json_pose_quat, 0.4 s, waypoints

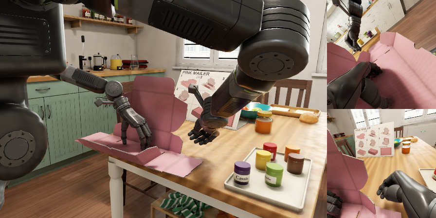R 514 -156 77, 6 70 -71, 100 -9 0, 0, tips 13 68 112, 20 44 121, 5 41 120, -13 51 122, -28 53 110. L 438 53 17, 1 -1 -100, -9 100 -1, 78, tips 15 -1 124, 21 -92 125, 4 -95 125, -12 -93 122, -27 -93 108. Base. Camera -186 -553 353, 78 58 -22, 60 -80 1
{"right": {"position": [0.514, -0.156, 0.077], "rotation": [0.259, -0.682, -0.623, -0.281], "gripper": 0.000, "thumb": [0.013, 0.068, 0.112], "index": [0.020, 0.044, 0.121], "middle": [0.005, 0.041, 0.120], "ring": [-0.013, 0.051, 0.122], "little": [-0.028, 0.053, 0.110]}, "left": {"position": [0.438, 0.053, 0.017], "rotation": [0.006, -0.045, 0.999, -0.006], "gripper": 0.078, "thumb": [0.015, -0.001, 0.124], "index": [0.021, -0.092, 0.125], "middle": [0.004, -0.095, 0.125], "ring": [-0.012, -0.093, 0.122], "little": [-0.027, -0.093, 0.108]}, "base": [0.000, 0.000, 0.000]}

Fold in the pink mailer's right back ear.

{"right": {"position": [0.503, -0.133, 0.047], "rotation": [0.268, -0.660, -0.647, -0.273], "gripper": 0.001, "thumb": [0.018, 0.075, 0.108], "index": [0.020, 0.035, 0.117], "middle": [0.005, 0.041, 0.121]}, "left": {"position": [0.434, 0.056, 0.005], "rotation": [0.002, -0.045, 0.999, -0.001], "gripper": 0.075, "thumb": [0.015, -0.003, 0.124], "middle": [0.004, -0.092, 0.126], "little": [-0.027, -0.094, 0.107]}}
